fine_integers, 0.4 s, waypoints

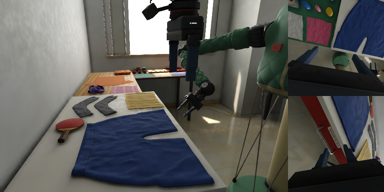R 584 -199 842, 74 0 -67, 66 -20 73, 47. L 818 343 1206, 0 0 -100, 0 -100 0, 110. Base. Camera 979 757 1285, -15 -94 -32, -99 16 -2
58409,-19855,84177,19256,15651,8504,4700,81838,34312,120558,-31410,4,28,11000,0,0,0

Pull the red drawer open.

56264,-18467,77654,16433,16430,8578,4400,81855,34314,120596,-31411,4,26,11000,-3,9,1
